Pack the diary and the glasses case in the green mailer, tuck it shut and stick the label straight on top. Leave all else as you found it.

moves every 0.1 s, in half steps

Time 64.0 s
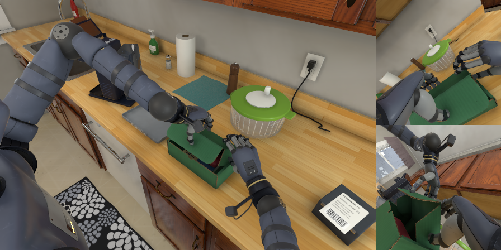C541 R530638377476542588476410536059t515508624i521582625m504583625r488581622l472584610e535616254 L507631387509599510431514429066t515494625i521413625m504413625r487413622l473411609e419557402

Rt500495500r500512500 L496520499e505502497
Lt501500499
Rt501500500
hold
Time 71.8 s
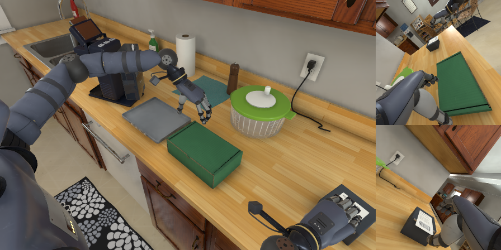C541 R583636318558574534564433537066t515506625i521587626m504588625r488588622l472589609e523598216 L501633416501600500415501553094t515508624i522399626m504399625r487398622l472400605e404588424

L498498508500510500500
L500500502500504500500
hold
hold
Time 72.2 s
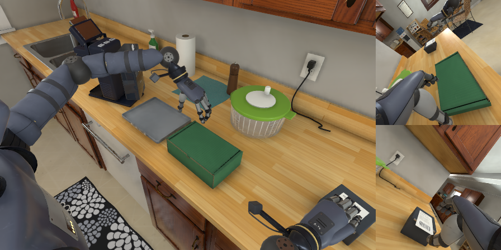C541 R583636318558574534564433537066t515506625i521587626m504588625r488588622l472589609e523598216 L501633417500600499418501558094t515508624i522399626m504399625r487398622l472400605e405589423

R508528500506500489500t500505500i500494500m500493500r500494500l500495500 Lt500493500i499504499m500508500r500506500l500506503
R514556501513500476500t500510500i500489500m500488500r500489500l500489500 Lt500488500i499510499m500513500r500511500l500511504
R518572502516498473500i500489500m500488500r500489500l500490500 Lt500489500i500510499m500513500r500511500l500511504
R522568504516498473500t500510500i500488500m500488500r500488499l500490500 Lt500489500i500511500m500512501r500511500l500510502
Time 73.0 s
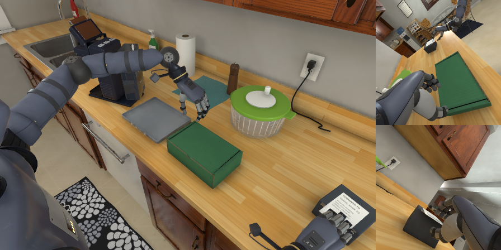C541 R592652322573553543546415527029t515525625i521568625m504569625r488570622l472573610e529607227 L501633417500600500418500557045t515484625i521423625m504424625r487422622l473423609e405589423

R524500513t501512497i500494498m500497499l500498500 Lt500497500r500503500
R522500513t500499500i500502500m500501500r500499500 Li500502500
R513500507m500501500 Lt501489498i500506499m500504499
R504500503 Lt500496499i500502500m500501500
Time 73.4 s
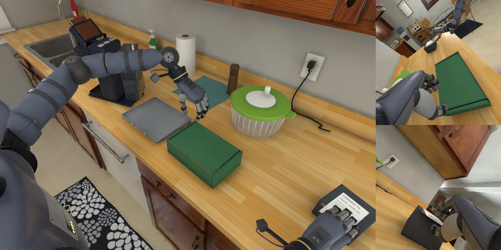C541 R597652324573553543546415527024t515528624i521567625m504568625r488569622l472571610e531607230 L501633417500600500418500557038t515479624i521426625m504426625r487425622l473423609e405589423

Lt500501500i500499500m500499500
hold
Rt500503500i500497500m500496500r500495500l500496500
Ri500496500l500495500
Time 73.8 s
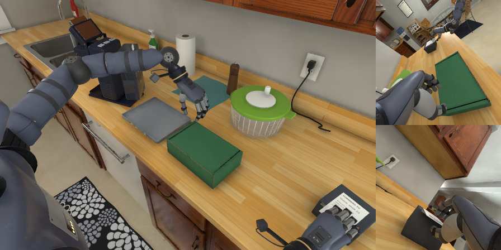C541 R596653324573553543546415527026t515526624i521568625m504568625r488568622l472570610e531607230 L501633417500600500418500557039t515480624i521426625m504426625r487425622l473423609e405589423

Rt500503500i500496500m500496500r500494500l500495500
Rt500503500i500496500m500496500r500494500l500494500
Ri500496500m500496500r500494500l500494500
Rt500503500i500496500m500495500r500494500l500494500
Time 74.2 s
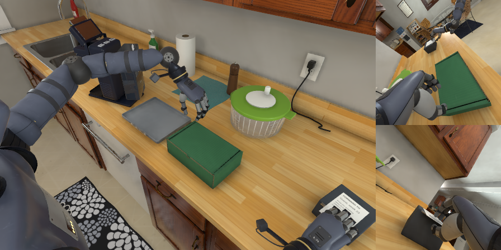C541 R596653324573553543546415527018t515530624i521563625m504563625r488561622l472564610e531607230 L501633417500600500418500557040t515480624i521425625m504425625r487425622l473423609e405589423

Rt500503500i500496500m500495500r500494500l500494500
Rt500503500i500496500m500495500r500494500l500494500
Rt499503500i500496500m500495500r500495500l501494500
Rt499503500i500495500m500495500r500499499
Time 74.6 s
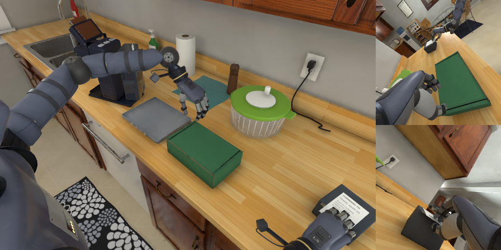C541 R596652324573553543546415527008t515534624i521557625m504556625r487554623l472555610e531607230 L501633417500600500418500557040t515480624i521425625m504425625r487425622l473423609e405589423

Rt500504500i500495500m500497500
Rt500504500i500495500m500500499
Rt500504500i500499500
Rt500502500i500497499m500497499l500497500
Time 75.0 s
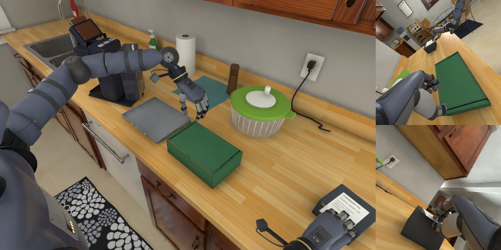C541 R596652324573553543546415527004t515537624i521555626m504556625r487553621l473553610e531607230 L501633417500600500418500557040t515480624i521425625m504425625r487425622l473423609e405589423

Rt501506498i499495498m500496499
Ri499494498
R502500500
R500488500500500500500t500504499i500494498
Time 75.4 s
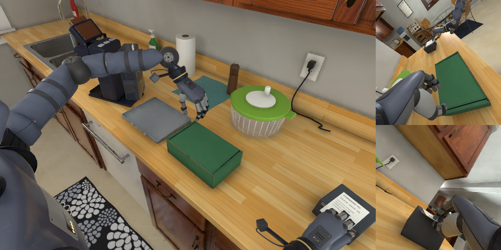C541 R597652324573553543546415527001t515539624i521555626m504555626r487553621l473550610e531607230 L501633417500600500418500557040t515480624i521425625m504425625r487425622l473423609e405589423

R500472500
R496458497i500494498m500497499l500499500
R491448494t500504499m500497500e492478478
R480434488i500497499
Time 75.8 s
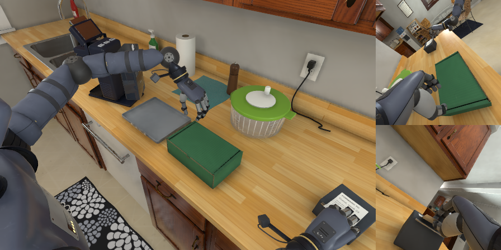C541 R596645324573553543546415527000t515539624i521551625m504552625r487553621l473549610e529605227 L501633417500600500418500557040t515480624i521425625m504425625r487425622l473423609e405589423

R471424484t500505498
R471430482
R476442485
R487466491
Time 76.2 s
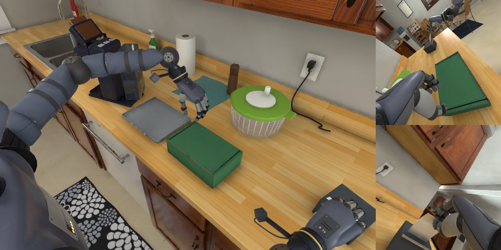C541 R590630320573553543546415527000t515539624i521551625m504552625r487553621l473549610e525601218 L501633417500600500418500557040t515480624i521425625m504425625r487425622l473423609e405589423

hold
hold
R500500500
R495500503
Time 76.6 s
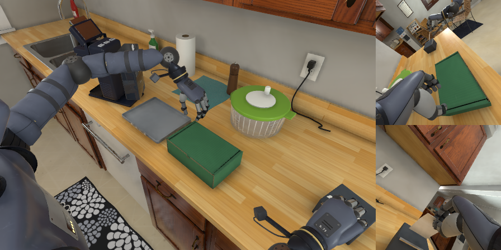C541 R590629320573553543546415527000t515539624i521551625m504552625r487553621l473549610e524601218 L501633417500600500418500557040t515480624i521425625m504425625r487425622l473423609e405589423

R476494520500498500500
R453490542500496500500
R433488560500496500500e521488539
R421490570500494500500e526486554
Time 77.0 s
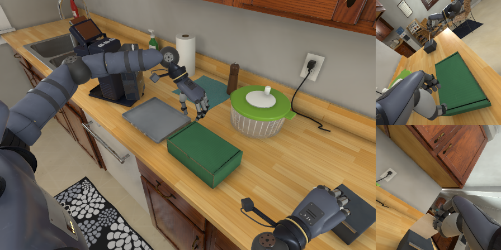C541 R581627328572553545545415528000t515539624i521551625m504552625r487553621l473549610e527600222 L501633417500600500418500557040t515480624i521425625m504425625r487425622l473423609e405589423

R416490573500494500500e528486563
R416492573500494500500i499498499m500498498e528492565
R416492573500492500500e526492574
R418498574500492500500e524494584
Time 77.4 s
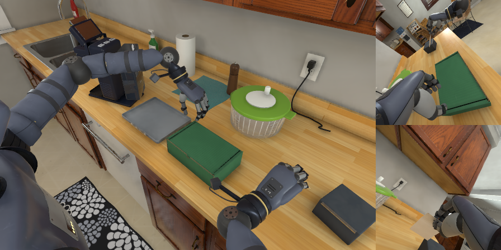C541 R563625343570553548544415530000t515539623i521552625m504551624r487553621l473549610e533598236 L501633417500600500418500557040t515480624i521425625m504425625r487425622l473423609e405590423

R418498575500494500500e523494592
R418500575498494500500e517496597
R418500575500492500500e511498598
R418500575500492500500e505500601
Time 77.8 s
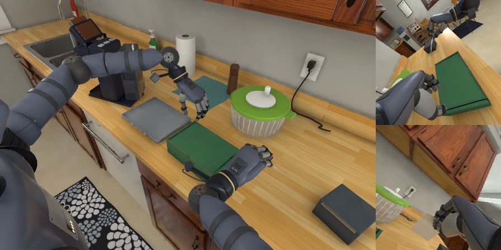C541 R546625360567553552542415532000t515540623i520552625m504551624r487553621l473549610e536597257 L501633417500600500418500557040t515480624i521425625m504425625r487425622l473423609e405589423

R418500574500494500500e498506604
R418500574500494500500e489510606
R418500575500494500500e483506605
R418500575500492500500e476508601
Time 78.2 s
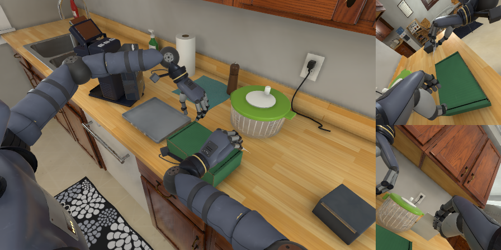C541 R528625376565553555541415534000t515540623i520552625m504551624r487553621l473549610e535599279 L501633417500600500418500557040t515480624i521425625m504425625r487425622l473423609e405589423

R418500574500492500500e471506596
R423500570500494500500e463510595
R435502561500494500500e467510575
R450502545e470508557
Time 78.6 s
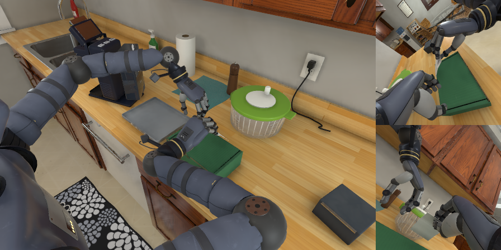C541 R512626391562553558539415536000t515540623i520552625m504551624r487553621l473549610e528601299 L501633417500600500418500557040t515480624i521425625m504425625r487425622l473423609e405589423

R473500523
R491498506
hold
hold
